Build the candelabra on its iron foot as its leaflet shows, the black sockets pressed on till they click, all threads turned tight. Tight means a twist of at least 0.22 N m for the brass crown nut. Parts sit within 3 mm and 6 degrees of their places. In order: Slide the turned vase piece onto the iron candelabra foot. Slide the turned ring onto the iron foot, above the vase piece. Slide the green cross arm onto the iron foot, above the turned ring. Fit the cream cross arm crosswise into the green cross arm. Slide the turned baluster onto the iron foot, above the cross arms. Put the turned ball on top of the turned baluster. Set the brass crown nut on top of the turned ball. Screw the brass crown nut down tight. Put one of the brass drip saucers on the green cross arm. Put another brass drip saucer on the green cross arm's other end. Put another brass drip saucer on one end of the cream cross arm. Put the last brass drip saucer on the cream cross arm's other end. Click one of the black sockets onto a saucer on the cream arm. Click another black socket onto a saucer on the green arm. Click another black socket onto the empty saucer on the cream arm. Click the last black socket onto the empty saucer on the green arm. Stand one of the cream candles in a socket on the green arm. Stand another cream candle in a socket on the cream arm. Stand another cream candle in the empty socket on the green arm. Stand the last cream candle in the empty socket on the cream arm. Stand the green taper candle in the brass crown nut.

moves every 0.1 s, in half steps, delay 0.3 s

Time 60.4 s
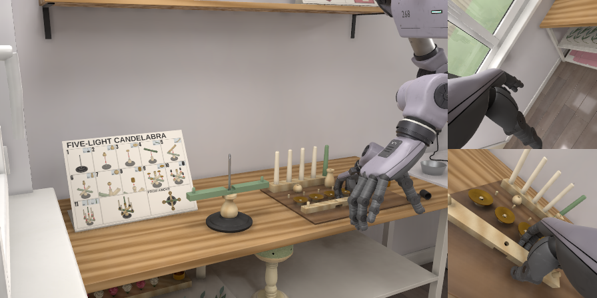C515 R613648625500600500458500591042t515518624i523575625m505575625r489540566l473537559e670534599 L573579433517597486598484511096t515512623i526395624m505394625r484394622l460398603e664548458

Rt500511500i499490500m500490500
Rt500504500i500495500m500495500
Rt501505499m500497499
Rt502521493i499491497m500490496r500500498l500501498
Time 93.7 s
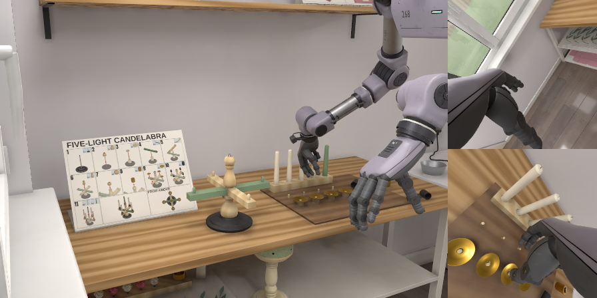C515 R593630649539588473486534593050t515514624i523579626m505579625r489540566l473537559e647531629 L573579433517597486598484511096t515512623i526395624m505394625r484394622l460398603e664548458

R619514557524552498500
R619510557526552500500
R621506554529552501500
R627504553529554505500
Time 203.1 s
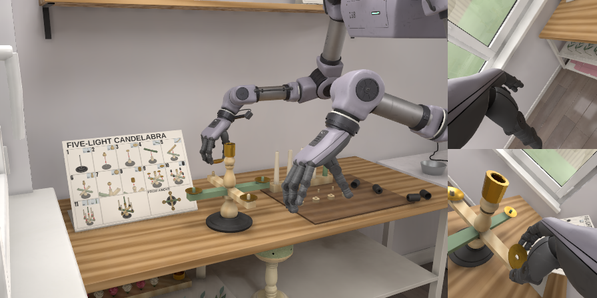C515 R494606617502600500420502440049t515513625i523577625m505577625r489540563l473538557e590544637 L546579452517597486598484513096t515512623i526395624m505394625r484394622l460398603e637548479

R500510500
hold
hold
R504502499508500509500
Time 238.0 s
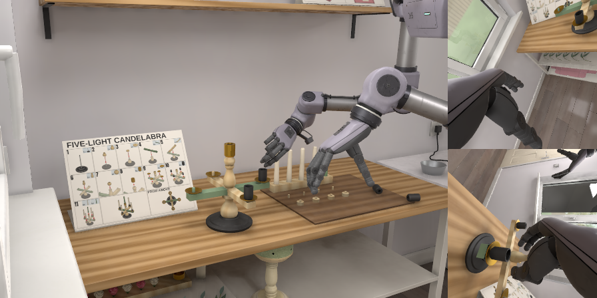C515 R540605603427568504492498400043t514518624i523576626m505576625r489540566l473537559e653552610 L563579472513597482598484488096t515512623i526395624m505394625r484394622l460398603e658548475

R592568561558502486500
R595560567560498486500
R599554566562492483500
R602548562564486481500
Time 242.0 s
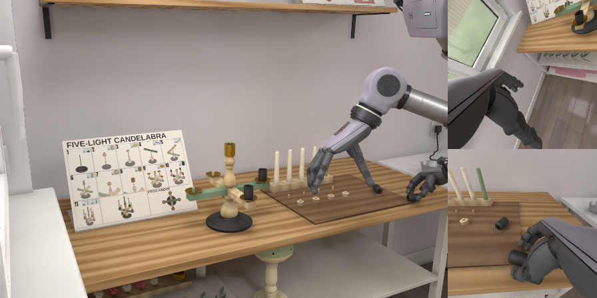C515 R681647634446584496492500600043t514518624i523576626m505576625r489540566l473537559e699532613 L563579472513597482598484488096t515512623i526395624m505394625r484394622l460398603e658548475

Rt501502500i500497500m500498500
Rt501506500i499494500m500495500
Rt500509500i499491500m500492500
Rt500511500i499490500m500490500
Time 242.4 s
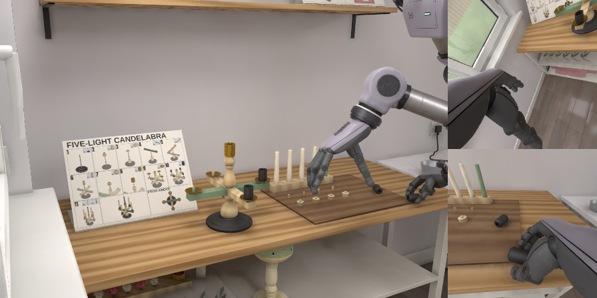C515 R681649634446584496492500600042t515518624i523576626m505575625r489540566l473537559e698533613 L563579472513597482598484488096t515512623i526395624m505394625r484394622l460398603e658548475

Rt500510500i499489500m500489500
Rt500504500i500498499m500495499
Rt502513496i499491497m500495497r500500499l500500499
Rt503529489i499484494m500489494r500500497l500500498
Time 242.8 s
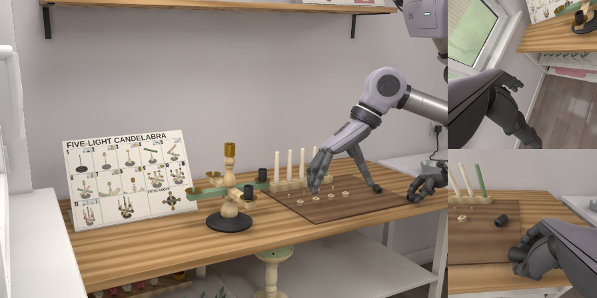C515 R681649634446584496492500600024t515527625i522567626m505566626r489540566l473537559e698533613 L563579472513597482598484488096t515512623i526395624m505394625r484394622l460398603e658548475

R498500498t505538481i498477491m500484492l500500497
Rt504529487i498480493m500488495r500500497
Rt505525490m500489496r500500497l500500498
Rt505524491l500500498
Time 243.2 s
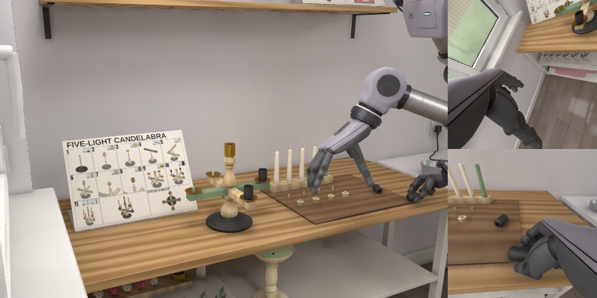C515 R681649634446584496492500600019t514531623i522566626m505563624r489540564l473537557e698533613 L563579472513597482598484488096t515512623i526395624m505394625r484394622l460398603e658548475

Rt505525491r500500497l500500498
R500496500
R500476500r500501497l500501498
R498456502500502502500
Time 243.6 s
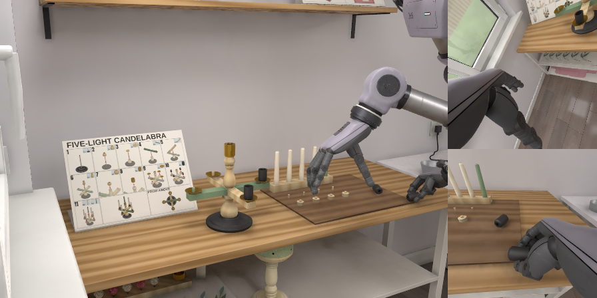C515 R681649634446584496492500600019t514530623i522566626m505563624r489540560l473537554e698533613 L563579472513597482598484488096t515512623i526395624m505394625r484394622l460398603e658548475

R490452502501508504500t505529489i498480493r500501498l500501498
R468462503500518510500t506532486i498478492m500488495r500501498
R434482507497530519500t505527490i498481494m500491497l500501499
R409498512495542527500r500501499
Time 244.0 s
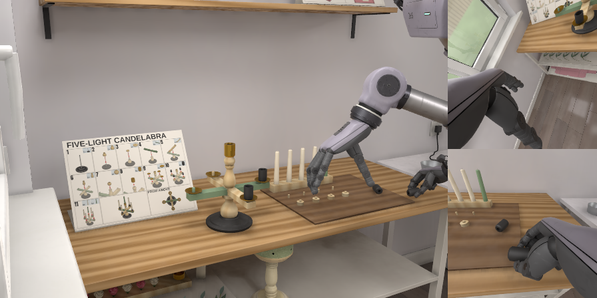C515 R680641634445584497495500600019t514530623i522565626m505562624r488541557l473538552e707525612 L563579472513597482598484488096t515512623i526395624m505394625r484394622l460398603e658548475

R385502514493548532500t505529489i498479493m500490496r500501499l500501499
R375500516492550534500t506532486i498477491m500488494l500501499
R371496516488548537500t506536483i498475490m500486493
R369494515486546537500t507537482i498474490m500485493
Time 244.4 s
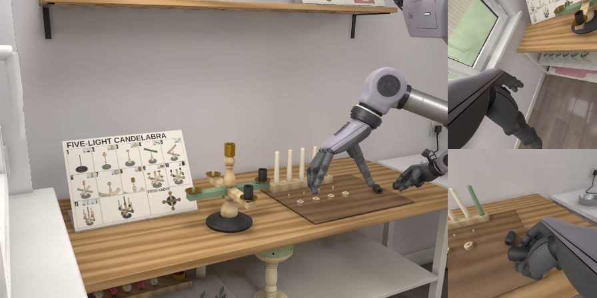C515 R661639637432573511523506597019t514530623i522566626m505562625r488542556l472539551e704528607 L563579472513597482598484488096t515512623i526395624m505394625r484394622l460398603e658548475

R368492513482546538500m500486494
R366492513478546538500
R366490511472546539500
R366488509468546540500
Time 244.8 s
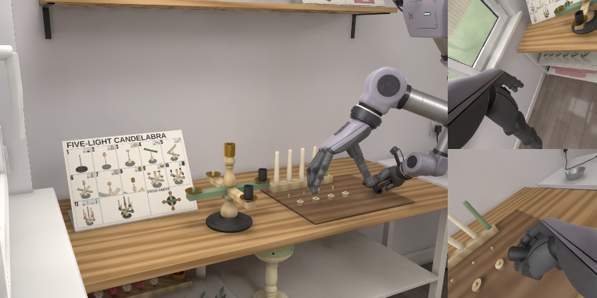C515 R633637641422555530550525583018t514531623i522566626m505562624r488543555l472540551e693537602 L563579472513597482598484488096t515512623i526395624m505394625r484394622l460398603e658548475

R371490506464544539500
R369490504460542541500
R370488500458540540500
R376488497456540540500
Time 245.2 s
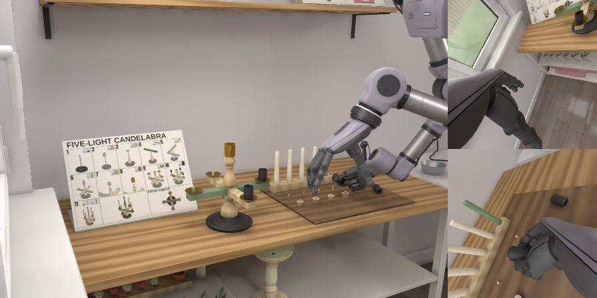C515 R604635643421541546561558554018t515531623i522566626m505562624r488543555l472540551e679545598 L563579472513597482598484488096t515512623i526395624m505394625r484394622l460398603e658548475

R377488493452538539500
R381486490452536537500
R378484487448534537500
R378482485445534536500
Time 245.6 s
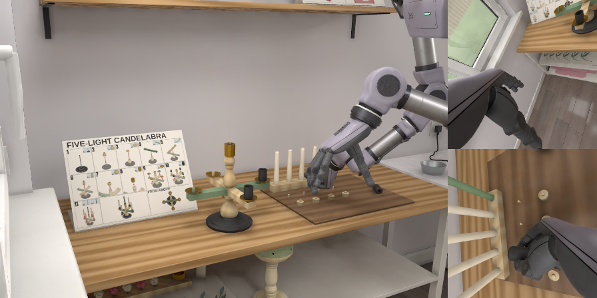C515 R577632644425534557549586513018t515531623i522566626m505562624r488543555l472540551e662550596 L563579472513597482598484488096t515512623i526395624m505394625r484394622l460398603e658548475

R382478484445532532500
R379474478443530532500
R378468476440526531500
R378464472438524529500
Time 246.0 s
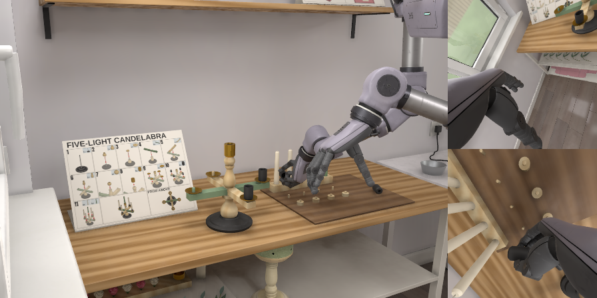C515 R552628641431538561521592468018t515531623i522566626m505562624r488543555l472540551e646553598 L563579472513597482598484488096t515512623i526395624m505394625r484394622l460398603e658548475

R383458467437520525500
R384454461433516524500
R387448459433512522500i498473489
R391442458432512520500
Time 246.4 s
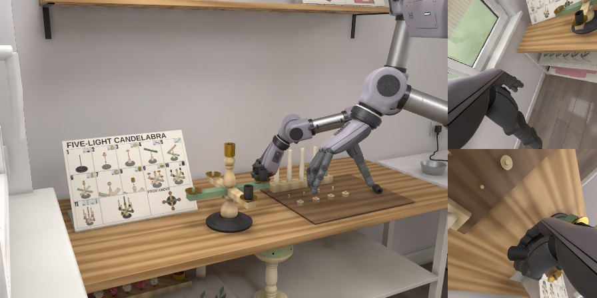C515 R525621634432549555493570429018t515531623i522566626m505562624r488543555l472540551e629552603 L563579472513597482598484488096t515512623i526395624m505394625r484394622l460398603e658548475

R401440456434510516500
R418446459437508513500
R442464471449506509500
R462486480462504504500
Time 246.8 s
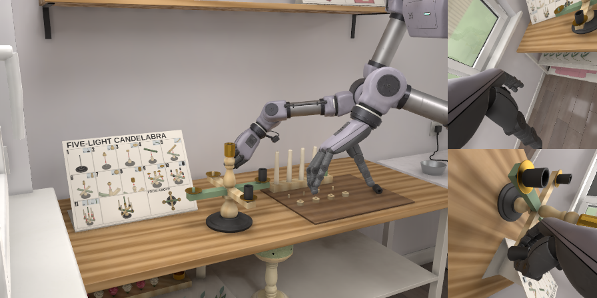C515 R502609624428560535477527406018t515531623i522566626m505562624r488543555l472540551e614547610 L563579472513597482598484488096t515512623i526395624m505394625r484394622l460398603e658548475

R482514491478500502500
R495530497
R502524500498500500500
hold
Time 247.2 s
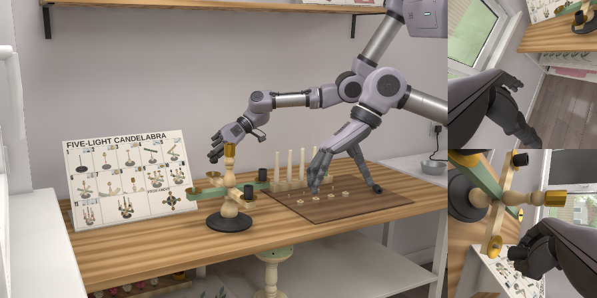C515 R492605619426565519473499404018t515531623i522566626m505562624r488543555l472540551e605543615 L563579472513597482598484488096t515512623i526395624m505394625r484394622l460398603e658548475

hold
hold
hold
R500504500493500495500m500487495
R500504498488500490500
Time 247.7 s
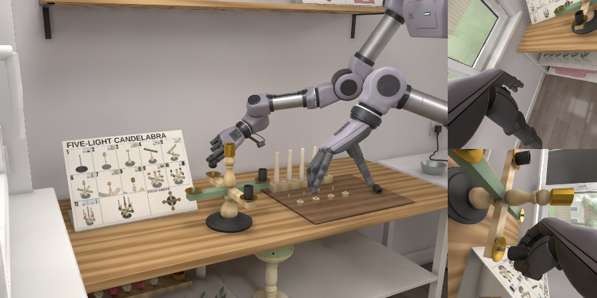C515 R492608619426565519473498404018t515531623i522566626m505562624r488543555l472540551e604542615 L563579472513597482598484488096t515512623i526395624m505394625r484394622l460398603e658548475

R498504498490500492500
R500506498493500493500t506533485i498474489m500489495
R502510500t505526490i498478491m500492496
R500512502t505525491i498478492m500493497
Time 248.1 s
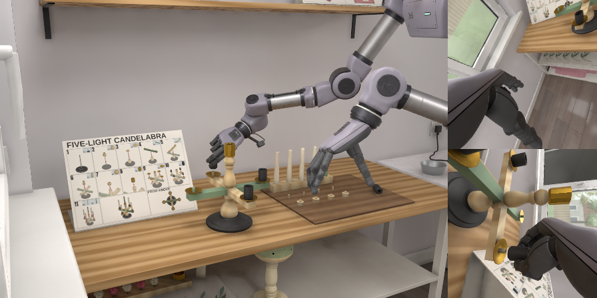C515 R492609618429569515473493404017t515531623i522566626m505562625r488543555l472540551e601540617 L563579472513597482598484488096t515512623i526395624m505394625r484394622l460398603e658548475

R500512500i498479492
R498512500t505526490
R500512500
R500510500t504528489i498478492m500493497
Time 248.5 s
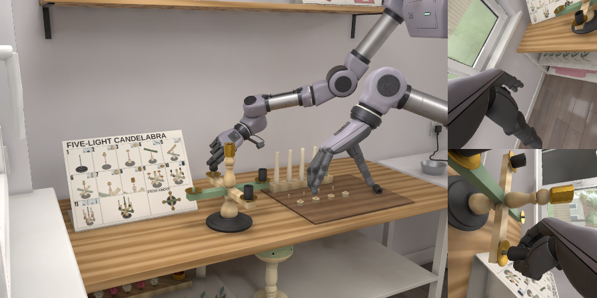C515 R493612618430571514473492404018t515530624i522565626m505561625r488543555l472540551e599539617 L563579472513597482598484488096t515512623i526395624m505394625r484394622l460398603e658548475

Rt504526490i498479492m500494497
R500502500
hold
hold
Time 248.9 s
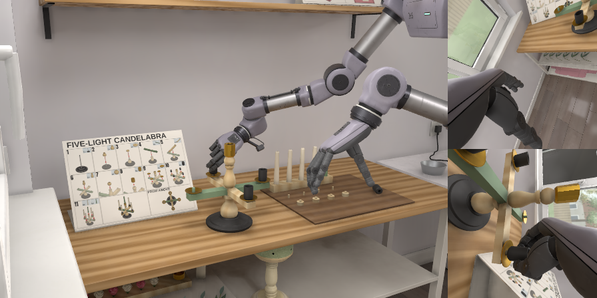C515 R492614618430571514473492404018t515530624i522565626m505562625r488543555l472540551e597538617 L563579472513597482598484488096t515512623i526395624m505394625r484394622l460398603e658548475

hold
hold
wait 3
R500504500
R502510500
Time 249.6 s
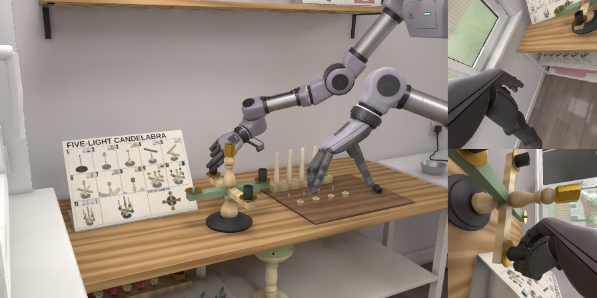C515 R492614618431571514473492404018t515530624i522565626m505562624r488543555l472540551e597538617 L563579472513597482598484488096t515512623i526395624m505394625r484394622l460398603e658548475

R502516500
R506520499
R510524498t505528489i498478492m500493498
R514526500t506532486i498476490m500492497
R516530499t508535484i498475490m500489496
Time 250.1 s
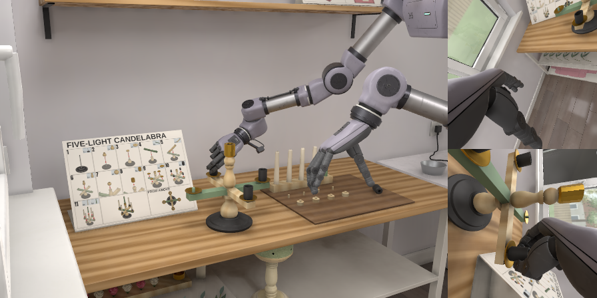C515 R492616618430570514473492404018t514530623i522565626m505562624r488543555l472540551e595536618 L563579472513597482598484488096t515512623i526395624m505394625r484394622l460398603e658548475

R518530497t510536483i498474489
R518526497t508536482i498477492m500487493
hold
hold
